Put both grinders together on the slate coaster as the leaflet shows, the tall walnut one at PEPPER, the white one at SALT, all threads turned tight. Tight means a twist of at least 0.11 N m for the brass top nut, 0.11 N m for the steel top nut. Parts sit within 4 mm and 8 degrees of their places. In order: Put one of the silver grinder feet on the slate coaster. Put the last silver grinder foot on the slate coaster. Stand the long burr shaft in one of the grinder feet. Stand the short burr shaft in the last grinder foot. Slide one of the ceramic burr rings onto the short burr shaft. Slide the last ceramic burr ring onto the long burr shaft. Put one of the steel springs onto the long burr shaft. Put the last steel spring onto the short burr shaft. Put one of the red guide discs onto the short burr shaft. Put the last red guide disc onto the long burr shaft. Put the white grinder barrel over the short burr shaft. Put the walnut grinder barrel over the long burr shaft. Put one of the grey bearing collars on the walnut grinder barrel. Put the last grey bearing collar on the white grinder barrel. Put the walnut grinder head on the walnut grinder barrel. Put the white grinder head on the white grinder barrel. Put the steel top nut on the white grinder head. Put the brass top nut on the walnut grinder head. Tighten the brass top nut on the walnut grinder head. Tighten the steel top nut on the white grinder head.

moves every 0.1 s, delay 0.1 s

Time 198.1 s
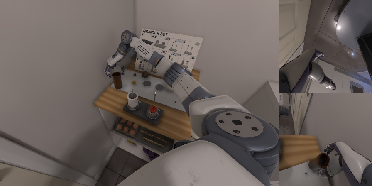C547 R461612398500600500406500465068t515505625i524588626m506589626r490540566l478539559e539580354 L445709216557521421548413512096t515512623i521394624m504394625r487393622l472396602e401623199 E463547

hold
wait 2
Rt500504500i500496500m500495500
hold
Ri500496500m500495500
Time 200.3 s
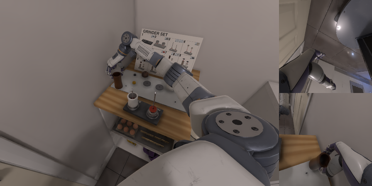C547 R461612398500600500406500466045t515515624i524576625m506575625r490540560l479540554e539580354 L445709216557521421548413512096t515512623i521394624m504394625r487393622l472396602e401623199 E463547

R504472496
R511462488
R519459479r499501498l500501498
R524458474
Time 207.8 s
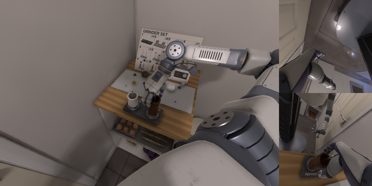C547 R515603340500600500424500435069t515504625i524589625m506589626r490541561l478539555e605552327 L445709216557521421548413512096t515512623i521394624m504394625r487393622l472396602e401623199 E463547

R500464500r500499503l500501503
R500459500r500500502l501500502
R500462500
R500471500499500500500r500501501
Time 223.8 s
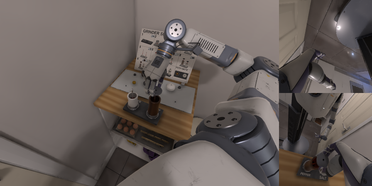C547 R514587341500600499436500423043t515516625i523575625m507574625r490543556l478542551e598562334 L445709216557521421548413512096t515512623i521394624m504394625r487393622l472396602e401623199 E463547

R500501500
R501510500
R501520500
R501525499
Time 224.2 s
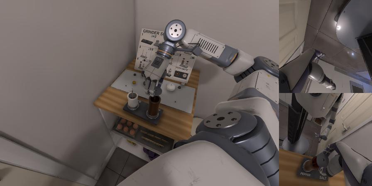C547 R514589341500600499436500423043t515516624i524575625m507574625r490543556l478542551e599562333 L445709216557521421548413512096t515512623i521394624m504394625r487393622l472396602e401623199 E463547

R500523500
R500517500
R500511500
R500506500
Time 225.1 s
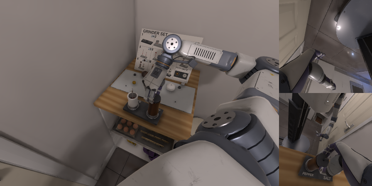C547 R514599340500600499436500423043t515516624i524575625m507574625r490543556l478542551e601561331 L445709216557521421548413512096t515512623i521394624m504394625r487393622l472396602e401623199 E463547

Rt500497500i500503500m500503500
Rt500496500i500505500m500505500
Rt500489500i500513500m500514500r500498503l500499504
Rt500492500i500511500m500511500r500497504l500499503
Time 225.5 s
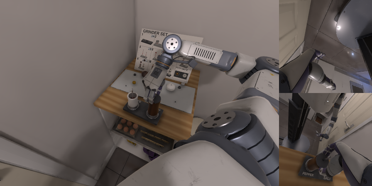C547 R514599340500600499436500423050t515513625i524578625m507577625r490543556l478542551e601561331 L445709216557521421548413512096t515512623i521394624m504394625r487393622l472396602e401623199 E463547

Rt500495500i500506500r500499505l501498506
R500498500t500500499r500499503l500500503
R500489500t500501500l500501503
R500479500r500500502l500500502
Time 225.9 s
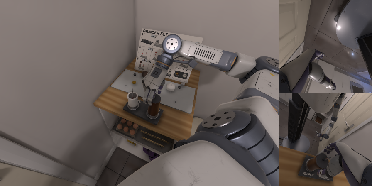C547 R514599340500600499436500423068t515505624i524588625m507588625r490541561l478540556e601561331 L445708216557521421548413512096t515512623i521394624m504394625r487393622l472396602e401623199 E463547

R499470500r500500502
R500466500r500500502
R500470500r500500502l501500501
R500477500r500500502l501500501
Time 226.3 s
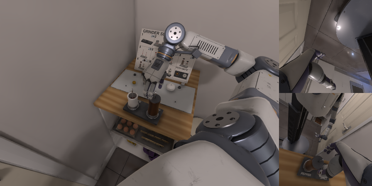C547 R514590340500600500436500423067t515506625i524588625m507588625r490540563l478540558e599562333 L445709216557521421548413512096t515512623i521394624m504394625r487393622l472396602e401623199 E463547

R500488500r500500502
R500495500l500499501
hold
hold
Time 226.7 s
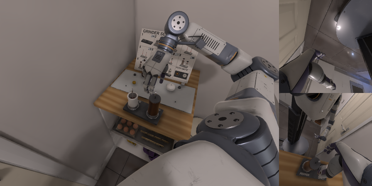C547 R514582340500600500436500423067t515506625i524588625m507588625r490540566l479539559e597563335 L445709216557521421548413512096t515512623i521394624m504394625r487393622l472396602e401623199 E463547

hold
R499510514500502500500
R498521529500504500500
R497530541500506500500
R497533547501507500500
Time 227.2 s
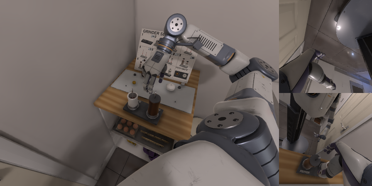C547 R514585346500600499434500425067t515506625i524588625m507588625r490540566l478539560e596565336 L445709216557521421548413512096t515512623i521394624m504394625r487393622l472396602e401623200 E463547

R497534549501508500500
R497534548501508500500
R497534548501508500500
R497534549501508500500
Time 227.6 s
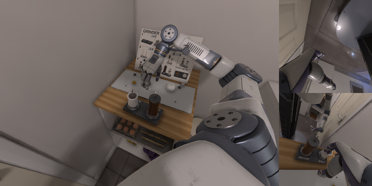C547 R513599365500600499426499433067t515506625i524588625m507588625r490540566l478539560e590573339 L445709216557521421548413512096t515512623i521394624m504394625r487393622l472396602e401623199 E463547

R497535550501508500500
R496534550501508500500e473513512
R496534549501508499500
R497532548501508500500
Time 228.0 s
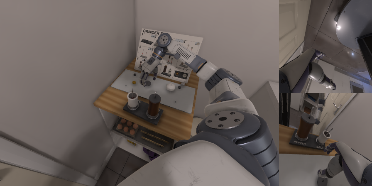C547 R511613385500600499419499441067t515506625i524588625m507588625r490540566l478539560e580580343 L445709216557521421548413512096t515512623i521394624m504394625r487393622l472396602e401623199 E463547

R497528541501506500500
R498522531502505500500
R499512518
hold
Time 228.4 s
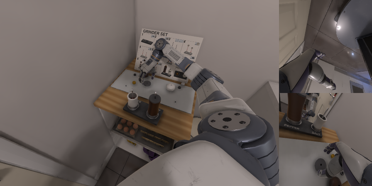C547 R510625401500600499414499449067t515506625i524588625m507588625r490540566l478539560e568584347 L445709216557521421548413512096t515512623i521394624m504394625r487393622l472396602e401623199 E463547

hold
hold
hold
hold
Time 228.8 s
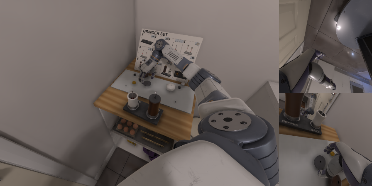C547 R510626403500600500414500449067t515506625i524588625m507588625r490540566l478539560e567584348 L445709216557521421548413512096t515512623i521394624m504394625r487393622l472396602e401623199 E463547

hold
R499508500
R499516501
R500519501
R500516501
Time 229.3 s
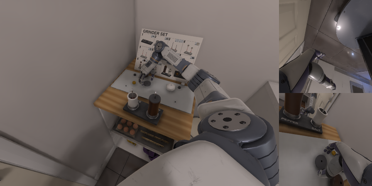C547 R510630403500600500414500449067t515506625i524588625m507588625r490540566l478539560e566585348 L445709216557521421548413512096t515512623i521394624m504394625r487393622l472396602e401623199 E463547

R500510500
hold
hold
hold
Rt500504500i500495500m500495500
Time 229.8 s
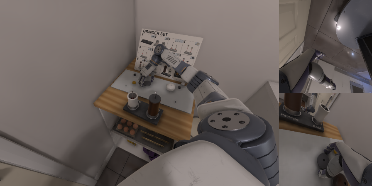C547 R510633403500600500414500449067t515506625i524588625m507588625r490540566l478539560e566586347 L445709216557521421548413512096t515512623i521394624m504394625r487393622l472396602e401623199 E463547

hold
Rt500504500i500495500m500495500
Rt500504500i500495500m500495500
Rt500504500i500495500m500495500
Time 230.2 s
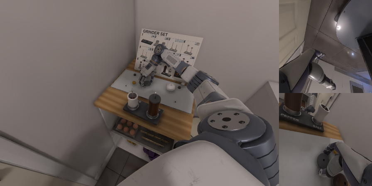C547 R510633403500600500414500449058t515510625i524582625m507583625r490540566l478539560e566586347 L445709216557521421548413512096t515512623i521394624m504394625r487393622l472396602e401623199 E463547

Rt500504500i500495500m500495500
Rt500504500i500495500m500495500
Rt500504500i500495500m500495500
Rt500499500i500495500m500495500
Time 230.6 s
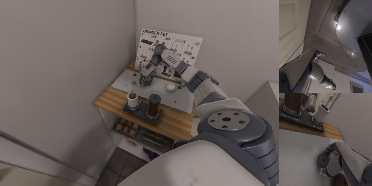C547 R510633403500600500414500449047t515514625i524576625m507576625r490540566l478539560e566586347 L445709216557521421548413512096t515512623i521394624m504394625r487393622l472396602e401623199 E463547

Rt500504500i500498500m500499500
Rt501513498i499496499m500496498r500500498l501500498
Rt502522497i499493499m500494498r500500497
Rt502521496i499491498m499491497l501500497
Rt501521496i499488498m499489497r500500497
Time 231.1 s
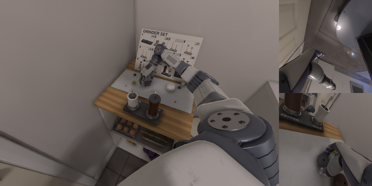C547 R510633403500600500414500449045t515516624i524575625m507575625r490540564l479539558e566586347 L445709216557521421548413512096t515512623i521394624m504394625r487393622l472396602e401623199 E463547

Rr500500497l501500497
hold
Ri498487498r500500497l500500498
R500497500l500500498
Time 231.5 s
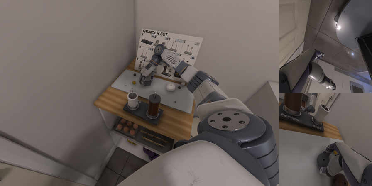C547 R510633403500600500414500449043t515516624i524575625m506574625r490540561l479539555e566586347 L445709216557521421548413512096t515512623i521394624m504394625r487393622l472396602e401623199 E463547

R499484498
R497468493r500501498l500501498
R492456483
R488453473
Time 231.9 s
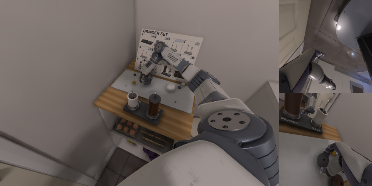C547 R509627402500600500414500449043t515516624i524575626m505574625r490540559l479539553e567585347 L445709216557521421548413512096t515512623i521394624m504394625r487393622l472396602e401623199 E463547

R486454467r500501499l500501499e518489497
R484456464499500500500e515488498
R482458462
R481462459m501491498r499501499l500501499
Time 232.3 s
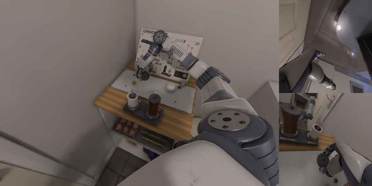C547 R504608390500600501414500449043t515516624i524575626m505574625r490541557l478541552e574580346 L445709216557521421548413512096t515512623i521394624m504394625r487393622l472396602e401623199 E463547

R480466456
R480470454
R478478451
R478488451
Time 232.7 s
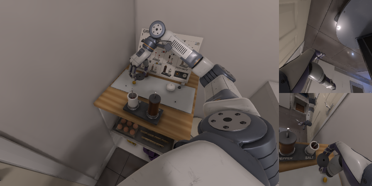C547 R496594372500600501414501449044t515516624i524575626m506574625r490542556l478542551e577578346 L445709216557521421548413512096t515512623i521394624m504394625r487393622l472396602e401623199 E463547

R482500460
R487509472
R493509486
hold
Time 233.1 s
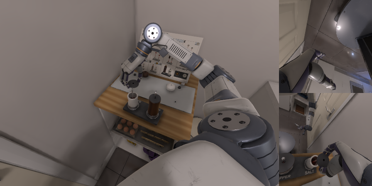C547 R489592356500600501414501450044t515516624i524575626m506574625r490542556l478542551e577579346 L445709216557521421548413512096t515512623i521394624m504394625r487393622l472396602e401623200 E463547

hold
hold
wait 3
R500501500
R500503500
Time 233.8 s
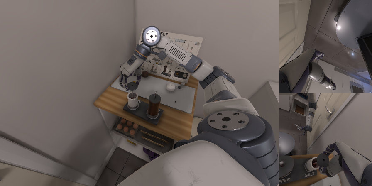C547 R488594354500600500414500450044t515516624i524575626m506574625r490542556l478542551e577579345 L445709216557521421548413512096t515512623i521394624m504394625r487393622l472396602e401623199 E463547

R500505500
R500505500
R500505500
R500505500
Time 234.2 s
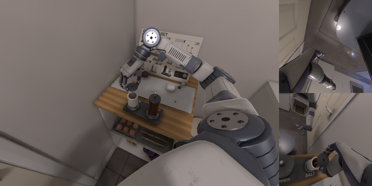C547 R488595354500600500414500450044t515516624i524575626m506574625r490542556l478542551e577580345 L445709216557521421548413512096t515512623i521394624m504394625r487393622l472396602e401623199 E463547

R500505500
R500504500
R500503500
R500502500
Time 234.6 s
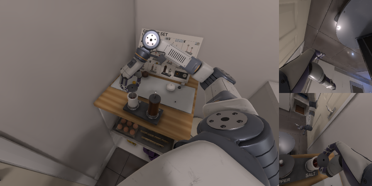C547 R488597354500600500414500449044t515516624i524575626m506574625r490542556l478542551e577580344 L445709216557521421548413512096t515512623i521394624m504394625r487393622l472396602e401623199 E463547

hold
hold
hold
R500510500
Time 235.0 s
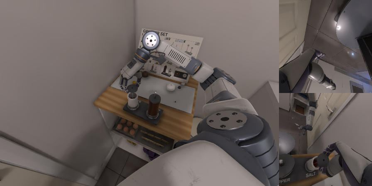C547 R488598354500600500414500449044t515516624i524575626m506574625r490542556l478542551e578581344 L445709216557521421548413512096t515512623i521394624m504394625r487393622l472396602e401623199 E463547

R500521500
R500526500
R500523500t501512497i500493498m499492498r500501500
R500517500t501507499i500494499m499493499
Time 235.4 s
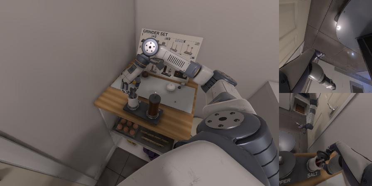C547 R488605354500600500414500449014t516535621i522563624m506565623r490542556l478542551e579582343 L445709216557521421548413512096t515512623i521394624m504394625r487393622l472396602e401623199 E463547

R500512500t501506499m500494499e504499498
R500506500t501506499i500495500m500495500
Rt501509498i500494500m500495500
Rt501510497i500494499m500495500
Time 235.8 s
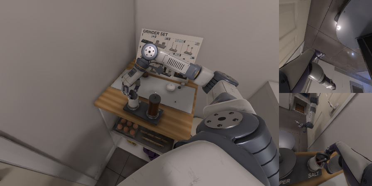C547 R488609355499600500414500450008t515536621i523559624m506560623r490543556l478542551e580583342 L445709216557521421548413512096t515512623i521394624m504394625r487393622l472396602e401623200 E463547

Rt502512496i499493498m500494499
Rt502513496m500494499
R500500500500500500500
Rt502514495i499493498m500494499
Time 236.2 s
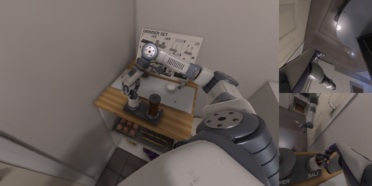C547 R488608355499600500414500450007t515536622i523558624m506559623r490543556l478542551e580583342 L445709216557521421548413512096t515512623i521394624m504394625r487393622l472396602e401623200 E463547

Rt502514495m500493498
hold
R500500500500500500500
hold
hold
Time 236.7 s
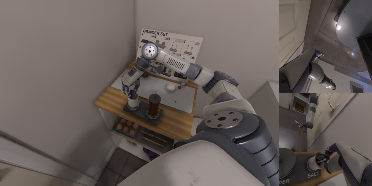C547 R488608355499600500414499450007t516537622i523558625m506559624r490543556l478542551e580583342 L445709216557521421548413512096t515512623i521394624m504394625r487393622l472396602e401623199 E463547

hold
Rt501511496i499494498m500495498
Rt500503499i500498499m500498499
Rt500499500i500501500m500501500
Rt500497500i500504500m500504500
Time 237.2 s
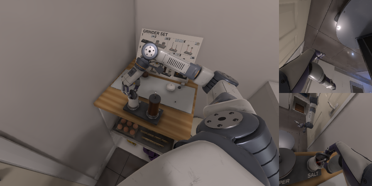C547 R488608355499600500414499450008t516536622i523559625m506559624r490543556l478542551e580583342 L445709216557521421548413512096t515512623i521394624m504394625r487393622l472396602e401623199 E463547

Rt500495500i500506500m500507500
Rt500479501i500520500m500520500r500498504l500499501
Rt500473502i500523501m500526501r500499504l501498505
Ri500519501r500498507l500498504
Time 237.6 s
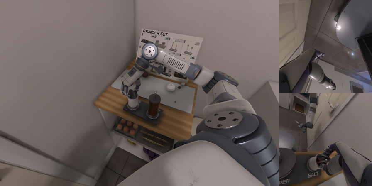C547 R488608355499600500414499450034t516523623i523572625m506573625r490541558l478541551e580583342 L445709216557521421548413512096t515512623i521394624m504394625r487393622l472396602e401623199 E463547

Ri500511500m500510500l501499506
Rm500502500r500499505
Rr500500502l501500504
Rr500500502
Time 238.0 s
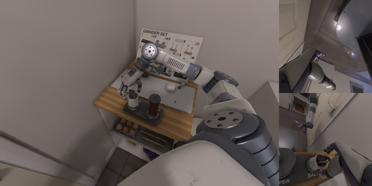C547 R488608355499600500414499450066t515506624i523588625m506588625r490540565l479539558e580583342 L445709216557521421548413512096t515512623i521394624m504394625r487393622l472396602e401623199 E463547

R500498500
R501491499500500499500
R501482499
R501472499
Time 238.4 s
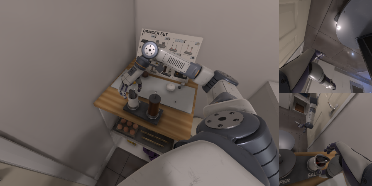C547 R488606354500600500414500450067t515506624i524588625m506588625r490540566l479539559e580582342 L445709216557521421548413512096t515512623i521394624m504394625r487393622l472396602e401623199 E463547

R500467499
R500470500499500500500
R500478500
R500488500
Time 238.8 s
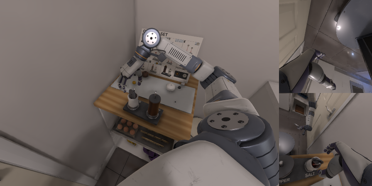C547 R488594354500600500413500450067t515506624i523588625m506588625r490540566l479539560e577579345 L445709216557521421548413512096t515512623i521394624m504394625r487393622l472396602e401623199 E463547

hold
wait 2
Rt500499500i500501500m500499500
Rt500495501i498506501m499485495
Rt500488500i495511500m498469481
